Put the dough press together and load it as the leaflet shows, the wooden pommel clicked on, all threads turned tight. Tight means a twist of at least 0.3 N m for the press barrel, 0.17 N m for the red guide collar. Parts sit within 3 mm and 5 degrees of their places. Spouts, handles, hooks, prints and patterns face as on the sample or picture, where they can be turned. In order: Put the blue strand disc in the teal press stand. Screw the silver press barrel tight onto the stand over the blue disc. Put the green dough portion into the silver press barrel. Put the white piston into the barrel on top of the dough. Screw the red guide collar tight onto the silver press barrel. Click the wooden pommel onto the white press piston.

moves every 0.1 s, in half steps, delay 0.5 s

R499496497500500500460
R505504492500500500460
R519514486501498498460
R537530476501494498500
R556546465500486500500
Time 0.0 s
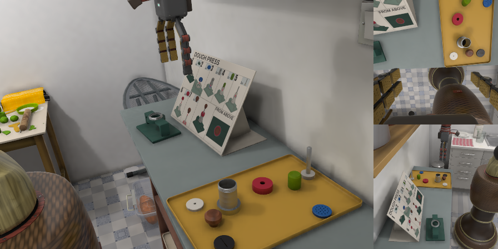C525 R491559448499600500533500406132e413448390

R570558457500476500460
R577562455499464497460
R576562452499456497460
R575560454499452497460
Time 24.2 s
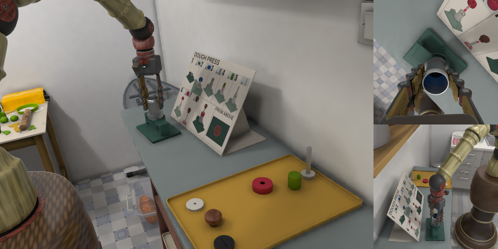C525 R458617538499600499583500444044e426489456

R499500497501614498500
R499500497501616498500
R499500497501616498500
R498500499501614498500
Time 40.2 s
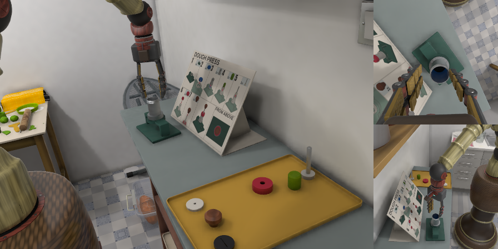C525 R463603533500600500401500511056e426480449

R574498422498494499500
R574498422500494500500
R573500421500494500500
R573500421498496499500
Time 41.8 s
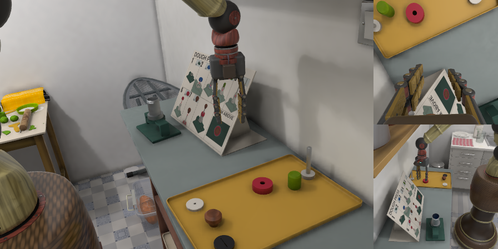C525 R528605463499600500400499496051e454475417

R566540431
R565554440498496499500
R558564452
R546566463
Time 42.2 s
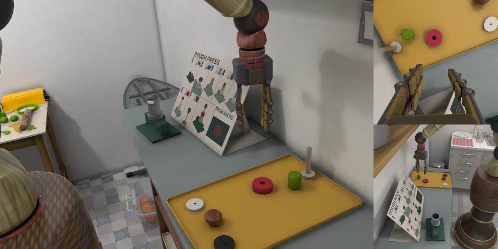C525 R542606445499600500400499492051e461476409

R527556477
R515538488
R503518495
R498502499501500498500
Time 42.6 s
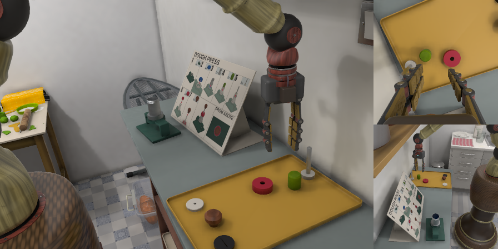C525 R555618433499600499401499490051e473486405

hold
hold
hold
hold
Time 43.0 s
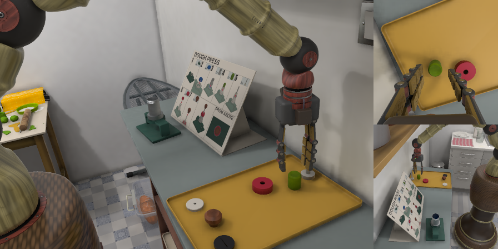C525 R558626430499600499401499490051e478492404

hold
R500498500
hold
hold
hold
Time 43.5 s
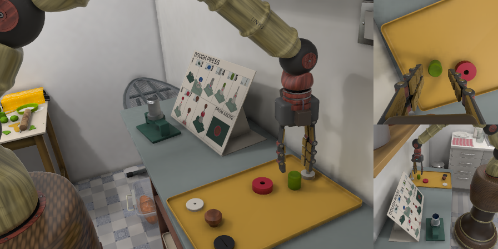C525 R558626431500600500401500490051e478492404

R498510496
R499522497
R499528497
R498522499500500500479
R497512498
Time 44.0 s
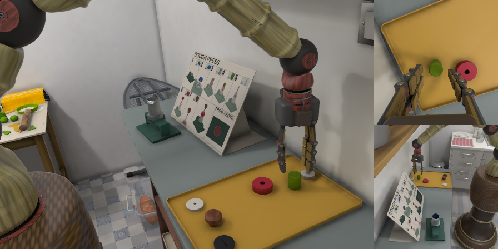C525 R559626431500600500401500490051e478492404

R498504499
hold
hold
hold
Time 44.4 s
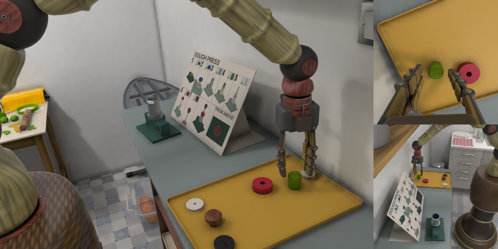C525 R559631431499600500401499490051e480496405

hold
hold
hold
R494480498
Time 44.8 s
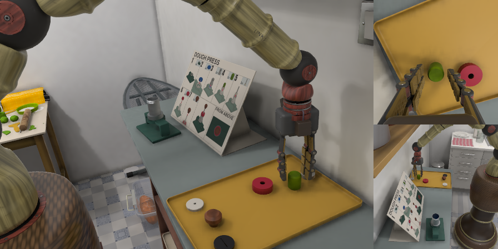C525 R559632431499600500401499490037e480496405

R485464505
R467448522501496498500
R447444542500492500500
R431450558500486500500
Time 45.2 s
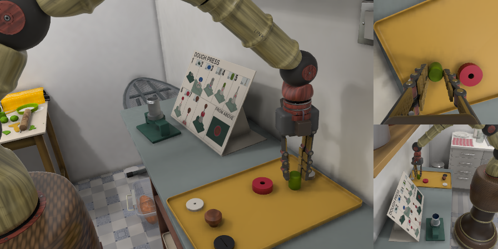C525 R559632431499600500401499490031e480496405

R426462566499478502500
R427470572499466502500
R432472575502456501500
R432472575502450501500
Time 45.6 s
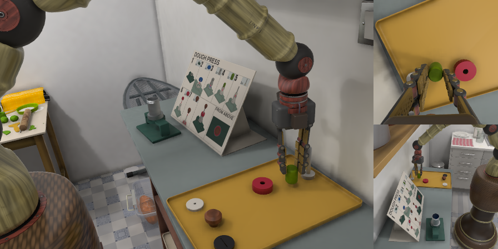C525 R552623436500600500401500487031e474488407

R432472575501446503500
R432472575499446502500
R429474576500446500500
R429472576502446501500
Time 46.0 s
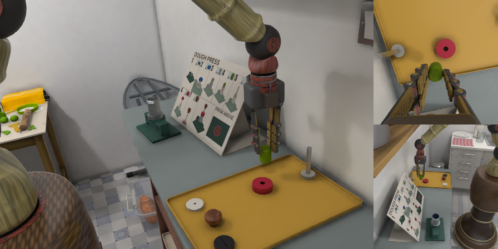C525 R537617451500600499407500464031e463481413

R429474573501446503500
R429474573501446503500
R429474576502446501500
R429474573502446501500
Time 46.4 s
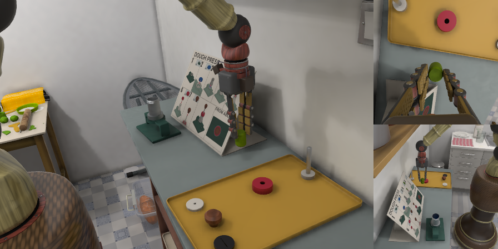C525 R522612468501600499428500430031e454477420

R427474572502446501500
R429474573502446501500
R429474573502446501500
R429474573499446502500
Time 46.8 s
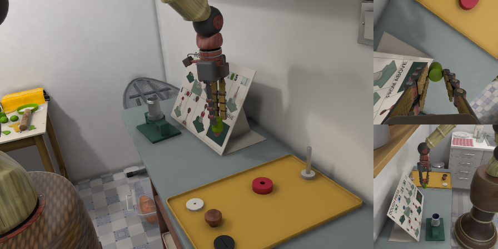C525 R509607483500600499457499410031e446474426

R429474573499446502500
R428474575502446501500
R427474572502448501500
R427476572502456501500
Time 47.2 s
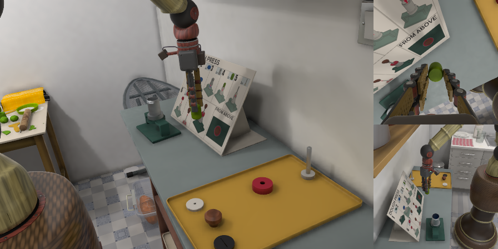C525 R494602499501600499497499400031e438473432

R427478572502464501500
R430484571502474501500
R434490565502482501500
R451498547
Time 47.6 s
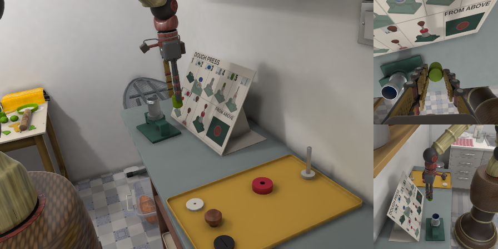C525 R479598516500600499537499407031e431474439

R471506526
R487506508502500501500
R497500501
hold
